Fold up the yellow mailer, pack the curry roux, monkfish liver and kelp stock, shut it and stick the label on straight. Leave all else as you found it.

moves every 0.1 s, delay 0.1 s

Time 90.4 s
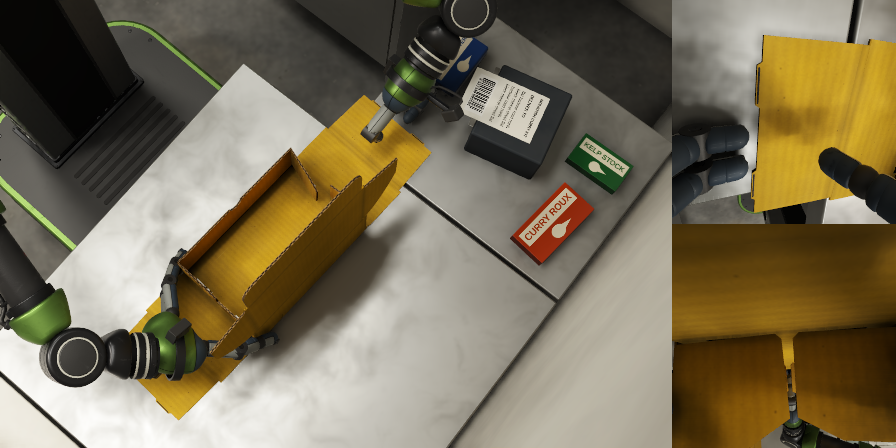C576 R464806301554556563424500565126t500416639i512585639m488588637e375735339 L521810366479595477437469429045t500532629i512469631m488469631e470729423

L494500495
L494500495
L494500495
L494500495
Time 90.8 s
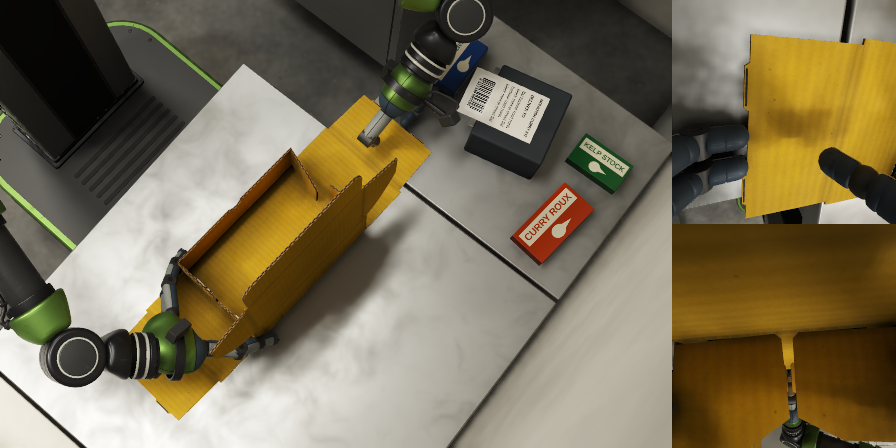C576 R464806301554556563424500565126t500416639i512585639m488588637e375735339 L519811365479595478437470429046t500532629i512469631m488468631e469729423

hold
Lm500502500
Lm500503500
Li500504500m500504500
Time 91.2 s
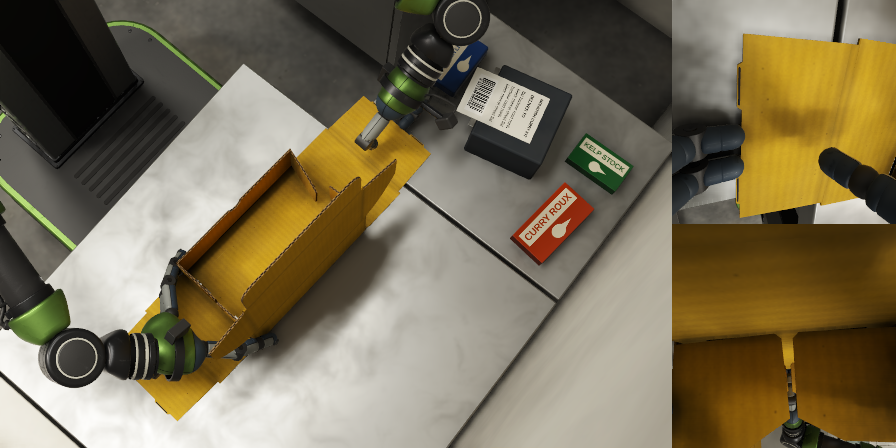C576 R463806300554556563424500565126t500416639i512586639m488588637e375735339 L519810364480595478437470428048t500532629i512466631m488466631e469729423

Lm500505499
Li500505499
L496500499m500506499
L496500498i500506499
L495498497m500507499
L495495497i500507499
L495492498m500508499
L495491498i500508499m500509499
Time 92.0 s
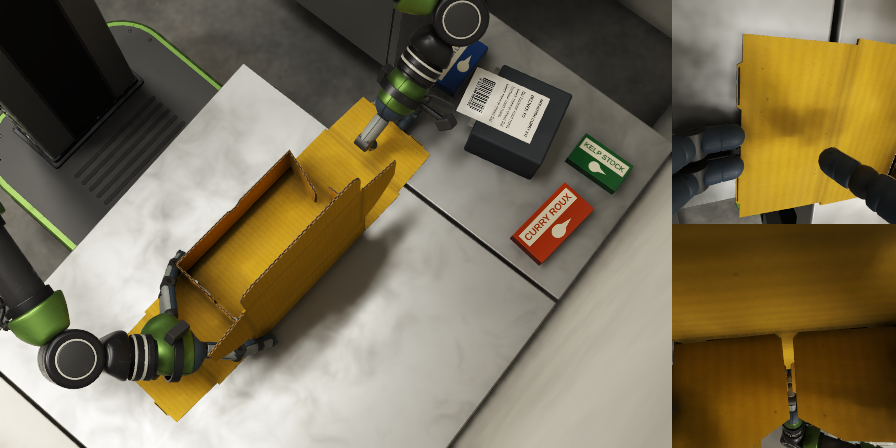C576 R463806300554556563424500565126t500416639i512586639m488588637e375735339 L518810364480595478437470429048t500532629i512466631m488466631e468729423

L495490497i500508498
L494488496i500509498m500509498
L494487495m500510498
L493486495
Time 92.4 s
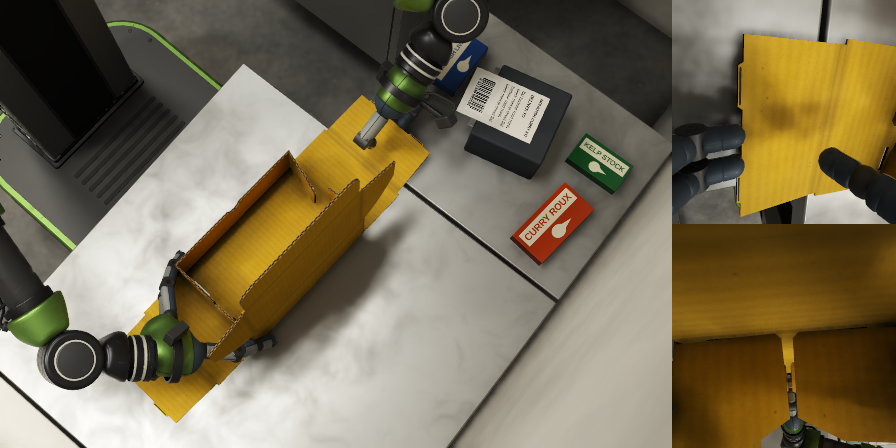C576 R463806300554556563424500565126t500416639i512586639m488588636e375735339 L518807363480595478437470428048t500532629i512467631m488466631e467730423

L492487494i500510497m500511497
L491488493
L490489492
L489489491
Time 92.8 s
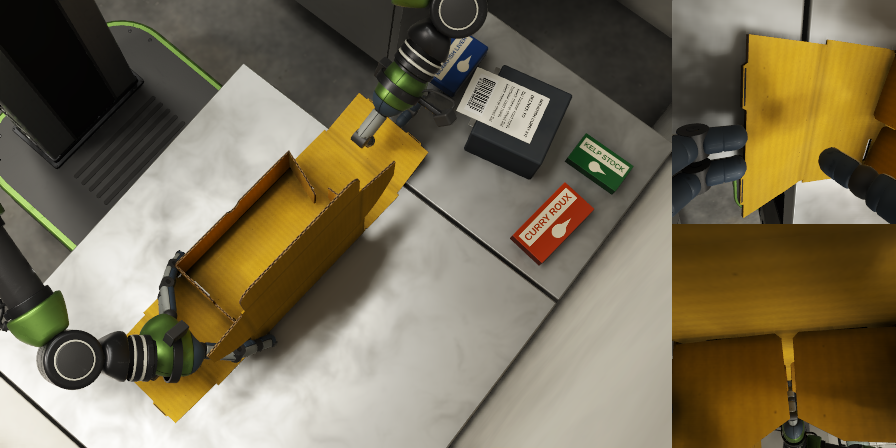C576 R463806300554556563424500565126t500416639i512586639m488588636e375734339 L517802362480595478437470428046t500532629i512469630m488468630e465731424

L489492491
Li500506500m500507500
Li500504501m500505501
Li500502502m500503502
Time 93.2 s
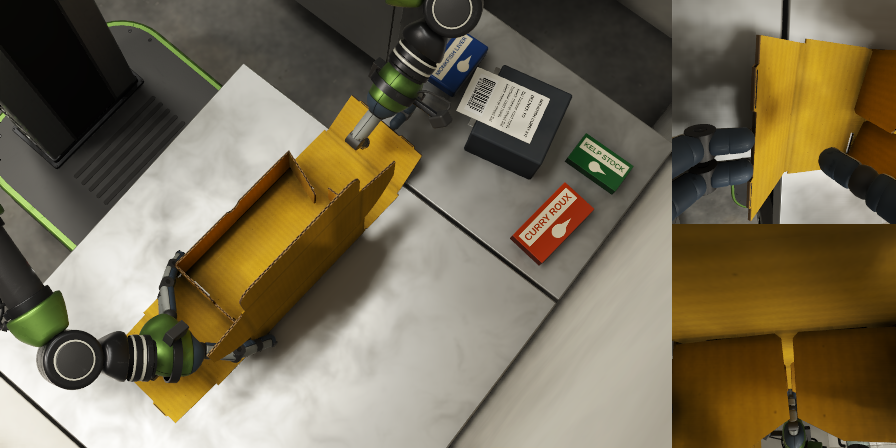C576 R463806300554556563424500565126t500416639i512586639m488588637e376734339 L515798360480596478437470428040t500532629i512474628m488474628e463731424

Rt500514507i500478509 Li500500503m500501503
Li500498504m500500504
Li500497504m500499504
L498503501i500497504m500498504
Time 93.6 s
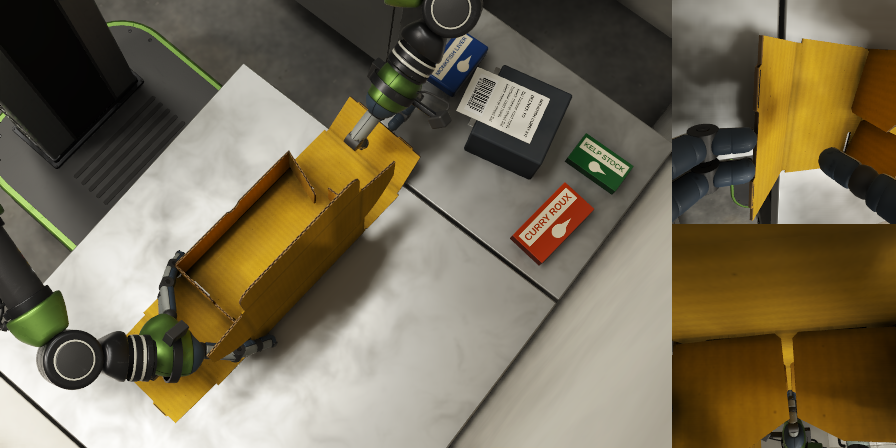C576 R463806300554556563424500565126t500415639i512585639m488588637e375734339 L515797360480596478437470428041t500532629i512473629m488473629e463731424

L502499504i500497503m500498503
L506499509i500498502
L510504513i500499501m500500501
L511512515i500499500m500500499
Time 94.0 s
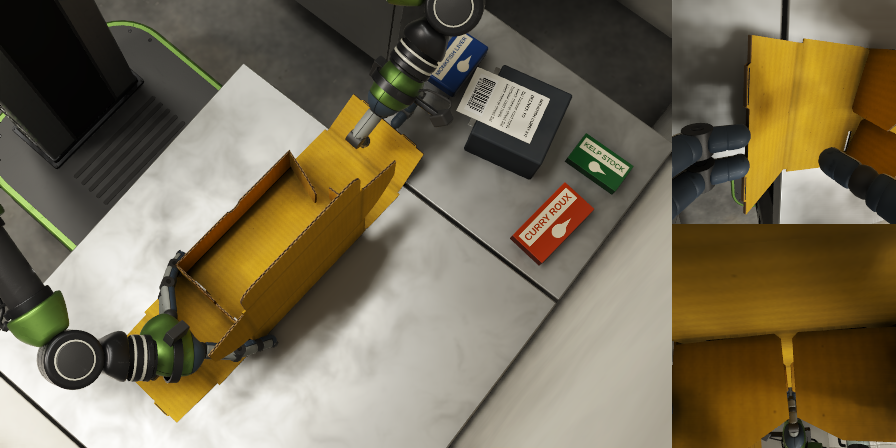C576 R463806300554556563424500565126t500415639i512585640m488588637e375735339 L516797361479595478437470429045t500532629i512470632m488470632e464731424

L510520513i500499499m500499499
L508525510i500500498
L505528507m500499499
L501525502500500499500
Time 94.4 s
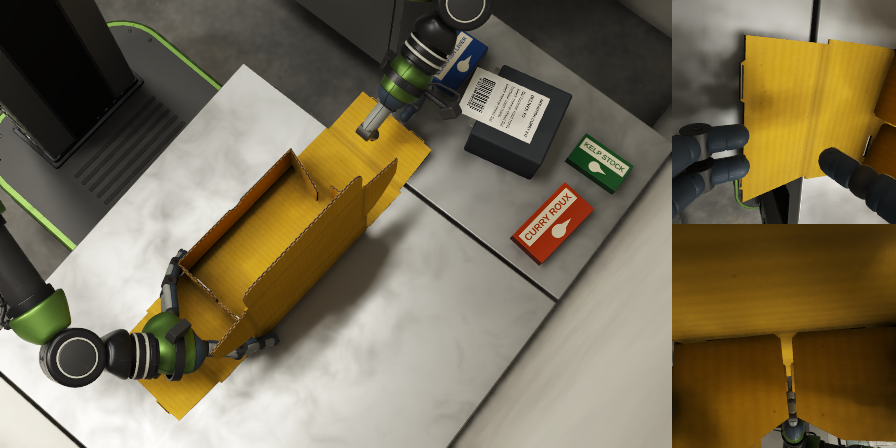C576 R464806301554556563424500565126t500415639i512585640m488587637e375735339 L519803365479595477437469429045t500532629i512469631m488470631e467730424

L493516494499500498500
L487505488498500497500
L483497485497500497500
L483491484496500496500
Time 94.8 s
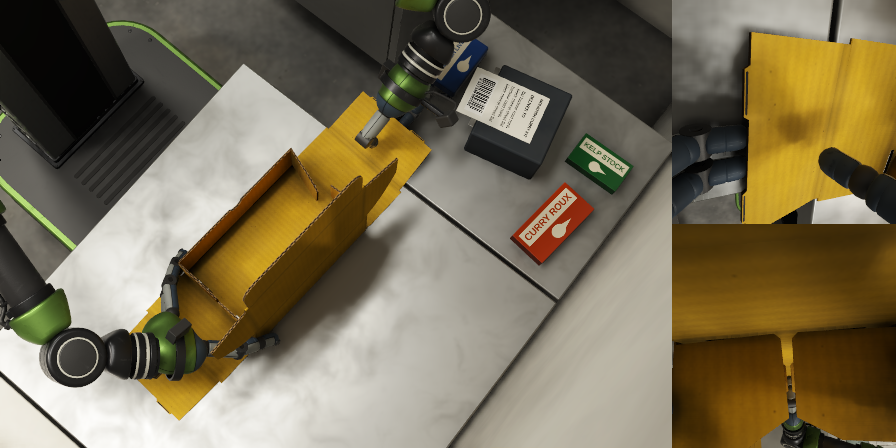C576 R464806301554556563424500565126t500415639i512585640m488587637e375735339 L518809363481595476436469429045t500532629i512469630m488469631e466730424

L483485484495500495500
L484480485493500493500
L484473486492500492500
L484469486492500492500
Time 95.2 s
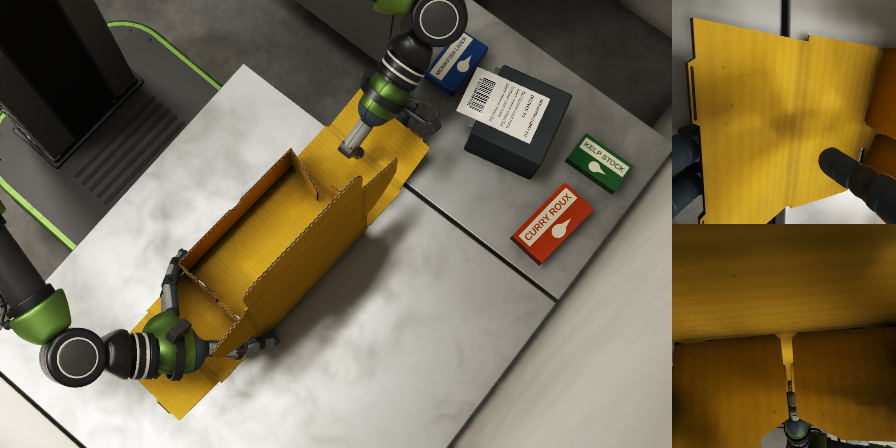C576 R464806301554556563424500565126t500415639i512585640m488587637e375735339 L513804357487595471434470431046t500532629i512468631m488469631e457733426

Rt500516507i500479508m500494503 L482467484492500492500i500501500
L481468482492500492500
L479470480491500491500i500502500
L476472478491501491500
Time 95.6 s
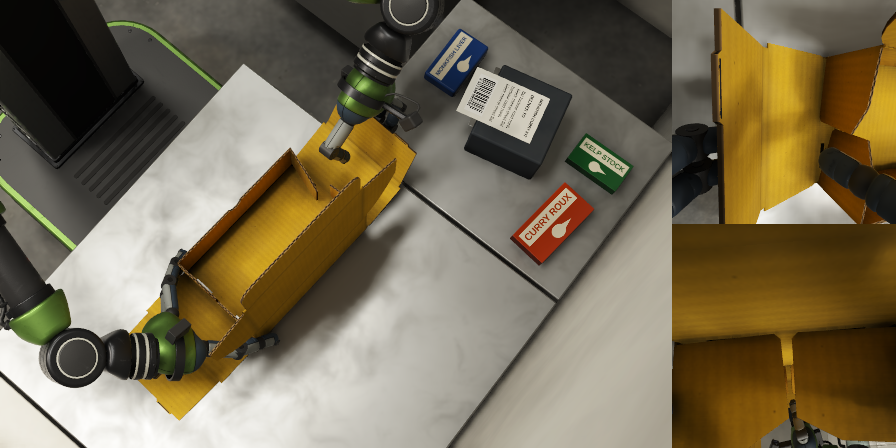C576 R463806301554556563424500565126t500415639i512585640m488587637e375735339 L508794352496593463432470433046t500532629i512468631m488469631e448735430

L474476476491501491500
L477481478493500493500i500503500
L485488485495500495500
Lm500501500
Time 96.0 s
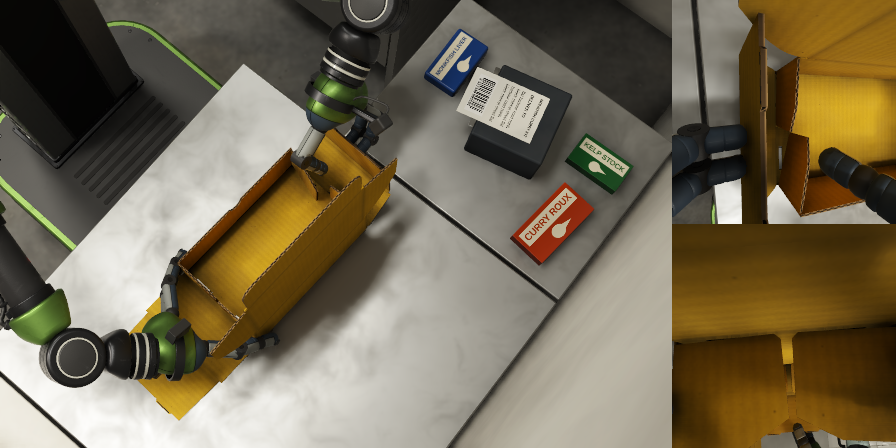C576 R463806301554556563424500565126t500415639i512585640m488587637e375735339 L500786344505589455428472436046t500532629i512469631m488468631e442736433

hold
Li500501499
hold
L501500502
L509500511m500502500
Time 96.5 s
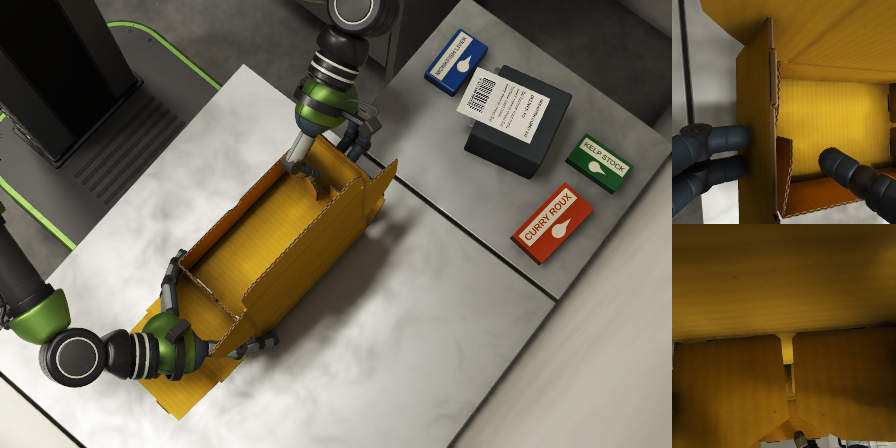C576 R463806300554556563424500565126t500415639i512585640m488587637e375735339 L500785343506588454428472437045t500532629i512470630m488468631e442736434

L519499522499500499500
L528499531498500498500i500499500
L533499535497500498500m500500499
L539499537496501499500m500499500
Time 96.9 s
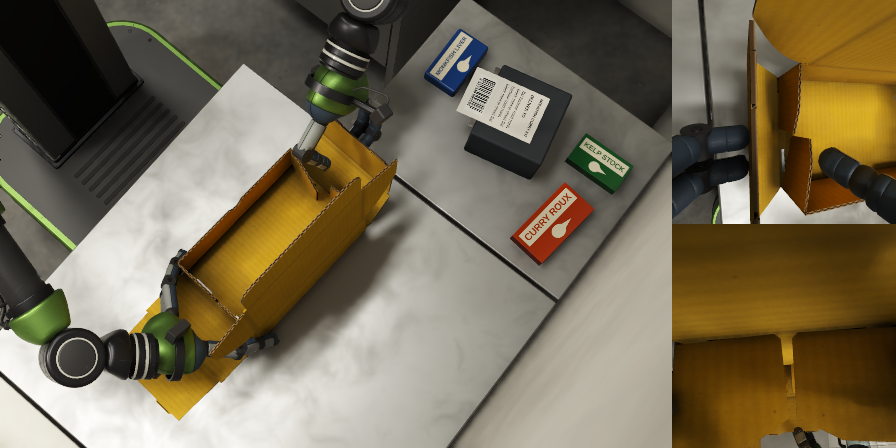C576 R463806300554556563424500565126t500415639i512585640m488587637e375735339 L506785350507588452428472437045t500532629i512470630m488470631e442736434

L545500539494502501500
L549504538492504503500
L548510537490505505500
L540520530490506506500
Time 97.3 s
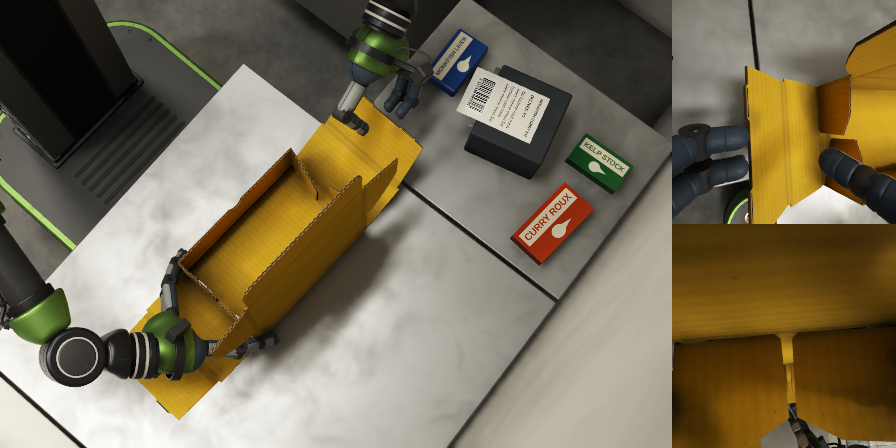C576 R463806301554556563424500565126t500415639i512585640m488587637e375735339 L520786362504584446426466442045t500532629i512469630m488469631e452735432

L530530522489506506500
L516536510490506506500
L505537500491505505500
L499528496
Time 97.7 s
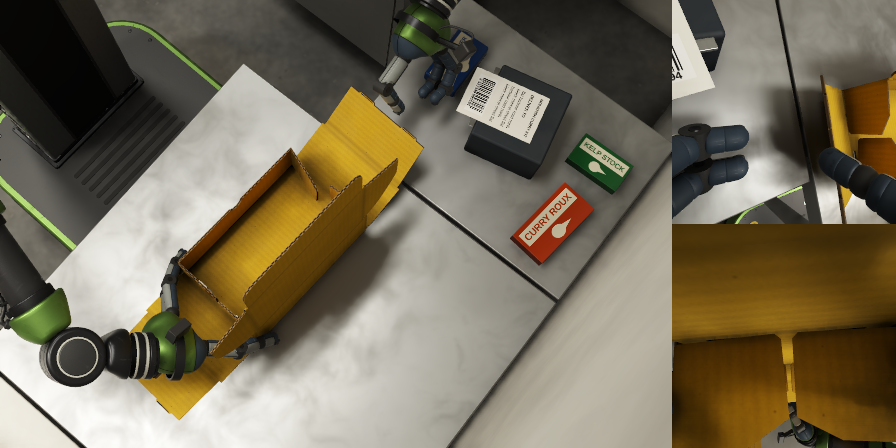C576 R464806301554556563424500565126t500415639i512585640m488587637e375735339 L529796368494576435425454452045t500532629i512469630m488469631e468730431

hold
hold
L498501500500500500500
hold
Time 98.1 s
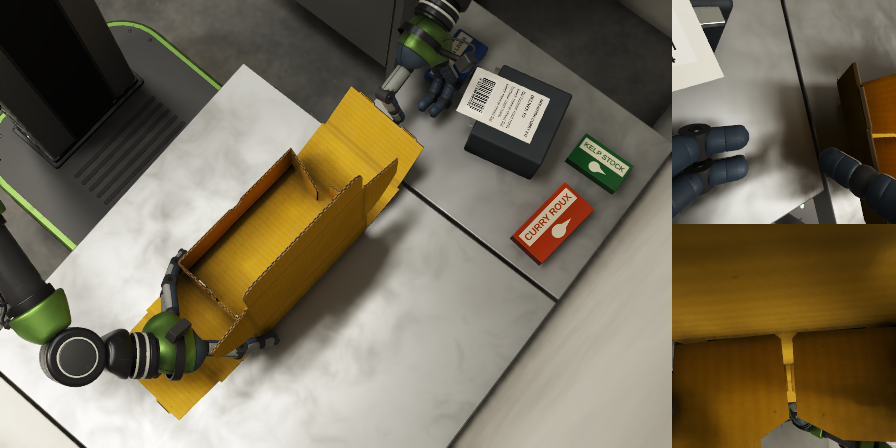C576 R464806301554556563424500565126t500415639i512585640m488587637e375735339 L529801367492574433425451455045t500532629i512469630m488469631e472729430

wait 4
L499499500
hold
hold
L492492491
L485486483499500500500
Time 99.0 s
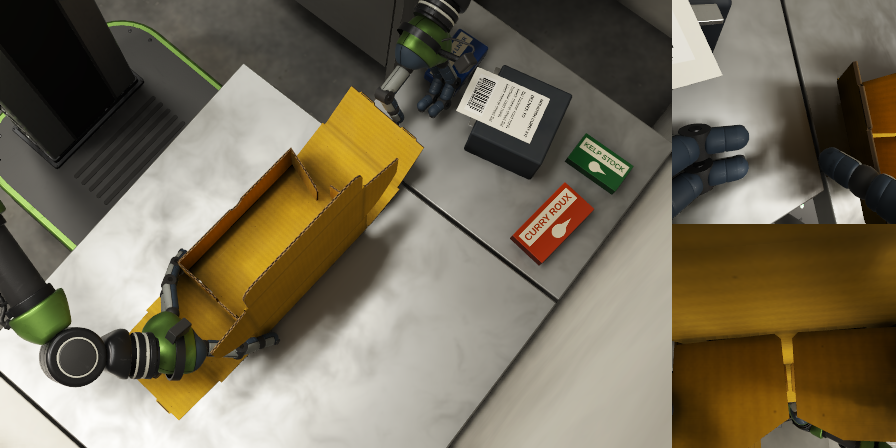C576 R464806301554556563424500565126t500415639i512585640m488587637e375735339 L529801367492574433425451455045t500532629i512469630m488469631e471729430

L479481476499500499500
L477480474498500498500
L476481472497500497500
L476483471t500501501
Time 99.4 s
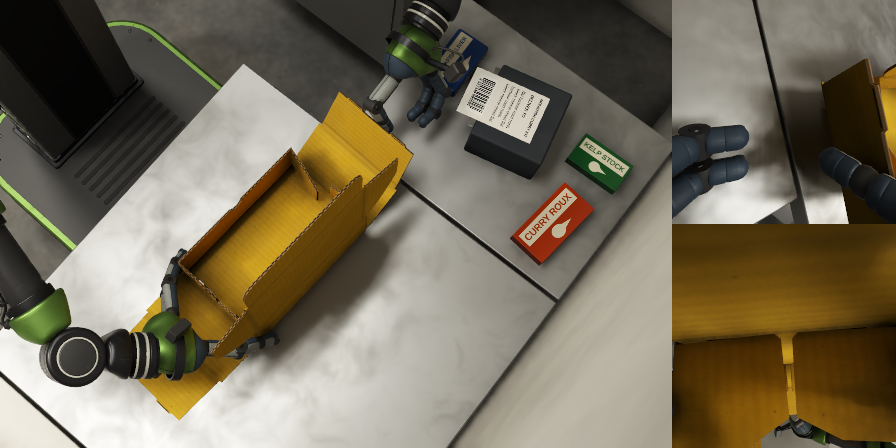C576 R464806301554556563424500565126t500415639i512585640m488587637e375735339 L523795359493573432425451456045t500532629i512469630m488469631e462732429

L475487471498500498500
L475492470498500498500
L474497470498500498500
L475501469498500498500
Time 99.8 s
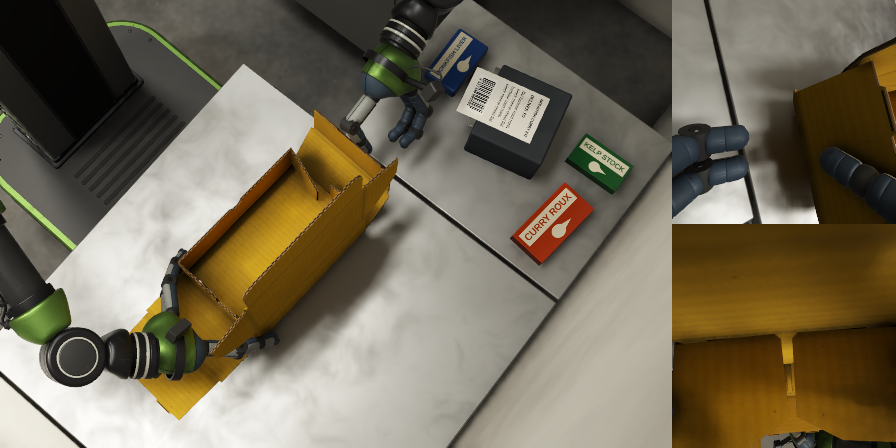C576 R464806301554556563424500565126t500415639i512585640m488587637e375735339 L515792349494572431423452457046t500532630i512469630m488469631e456734429

L478502472497500497500
L482503475497500497500
L485503478497500496500t500501500
L486505480498499496500
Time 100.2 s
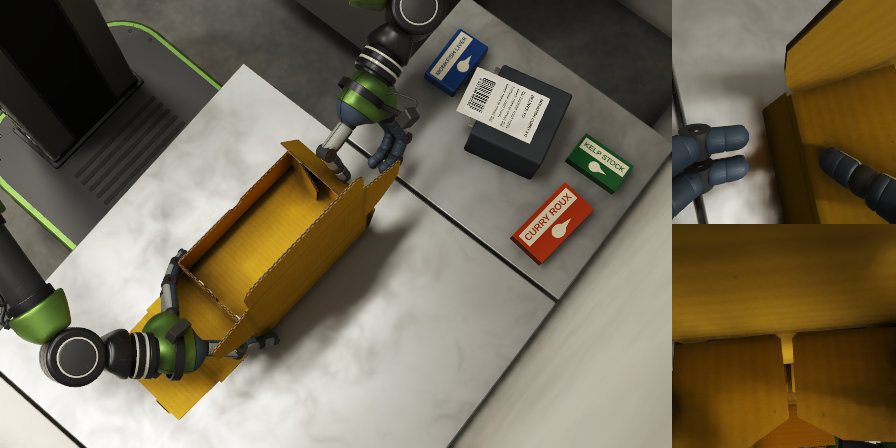C576 R464806301554556563424500565126t500415639i512585640m488587637e375735339 L509792341496570429422453458045t500531629i512469630m488469631e454734428

L486509483501497495500
L485513486505494493500t500505502
L487517491509491491500t500506503
L489518495512488488500t500506503
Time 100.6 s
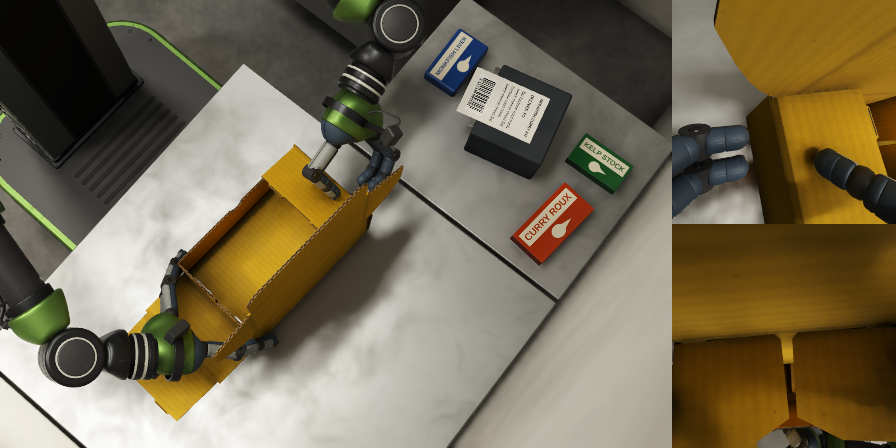C576 R463806300554556563424500565126t500415639i512585640m488587637e375735339 L506794335501570429421457456043t500529628i512469630m488469631e451735428

L492518498514487486500
L494517501514486486500t500501501i500504500m500504500
L496516503513487486500t500499500i500512500m500512500
L498514503512487487500t500495499i500502500m500502500
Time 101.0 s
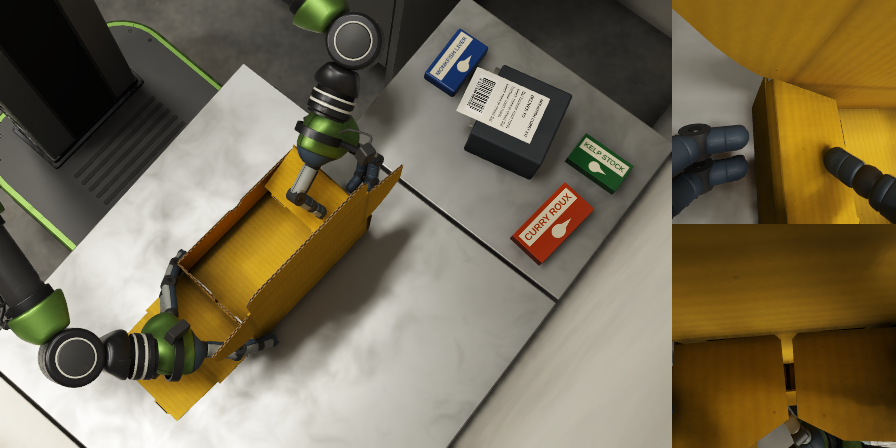C576 R463806300554556563424500565126t500415639i512585640m488587637e375735339 L503800334522579443424477439047t500535630i512471630m488471631e442736433

L499513503510489487500t500494498m500499499
Rm500495503 L499512504509490488500t500492498i500499499m500500499
L500512504508490489500
L500511504508491490500
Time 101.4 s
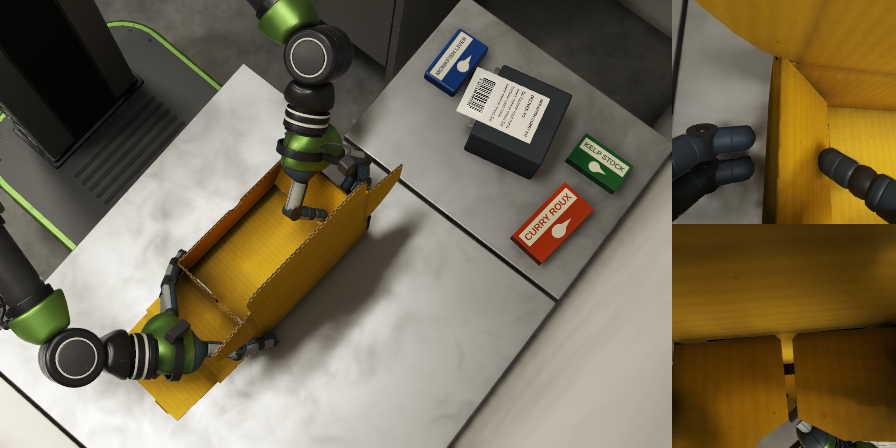C576 R463806300554556563424500565126t500415639i512585640m488587637e375735339 L503804334538581455430493429039t500530628i512473630m488473630e439736434

L500508503505493492500t500497500i500502500
Li500502500m500502500
Lt500497500i500503500m500502500
L500500501t500497499i500503499m500503499
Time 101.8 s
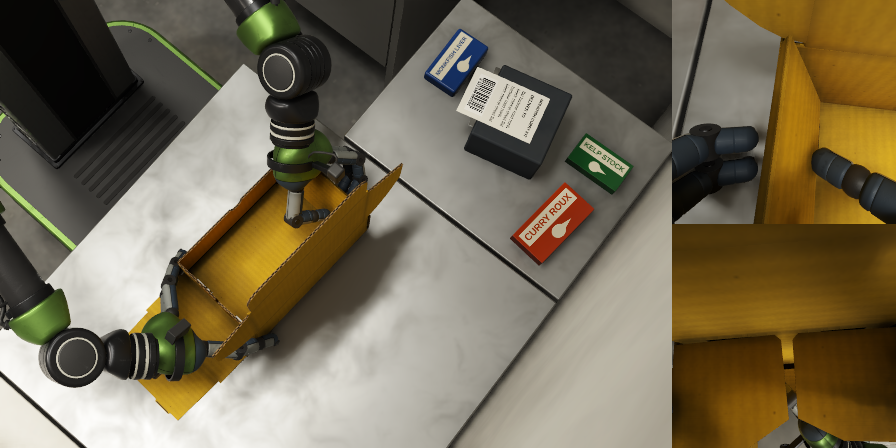C576 R463806300554556563424500565126t500415639i512585640m488588637e375735339 L503807335549580465436505423032t500525628i512476630m488476630e438736435

Lt500496499i500504499m500503499
Lt500495499m500504499
Lt500495499i500503500
L501499502t500495499i500503500m500504500
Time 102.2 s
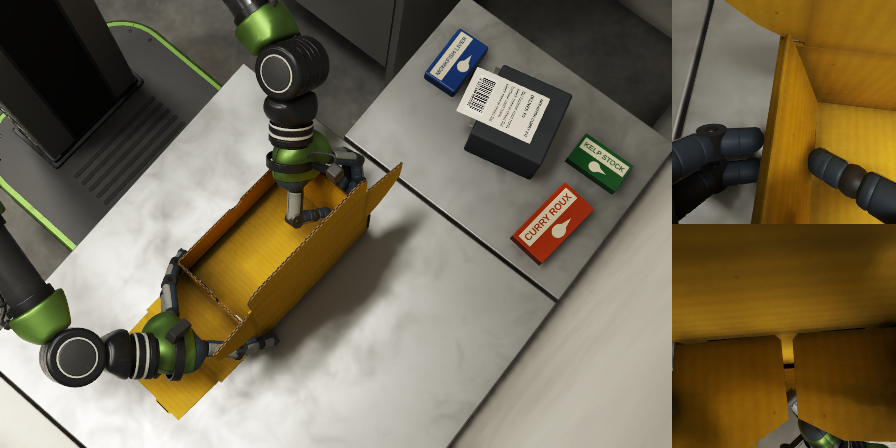C576 R464806301554556563424500565126t500415639i512585640m488588637e375735339 L503807336549580465437505423026t500522627i512480629m488480629e438736435

L502499503t500494498i500504499m500504499
Lt500494498i500504499m500504499
Lt500493498i500504499m500504499
Lt500493497i500504499m500504499
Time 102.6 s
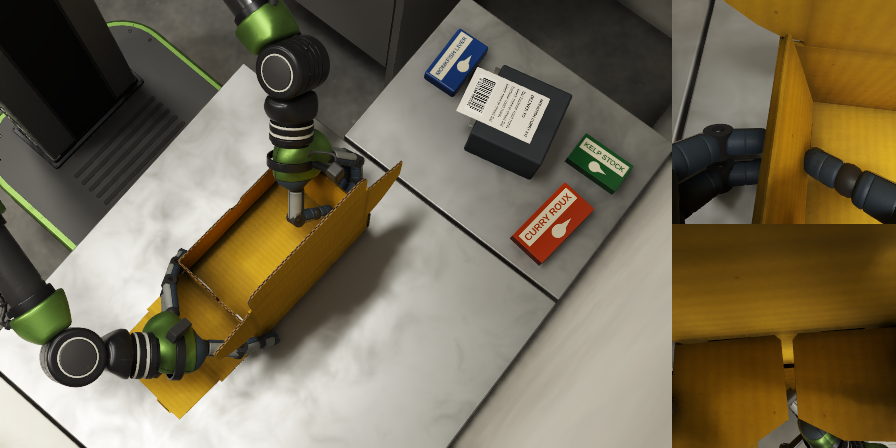C576 R464806301553556563424500565126t500415639i512585640m488588637e376735339 L503807336549580465436505423019t500520627i512483628m488484628e438736436

Lt500492497i500504499m500504499
Lt500491496i500504499m500505499
Lt500491496i500505499
Lt500490496i500505499m500506499
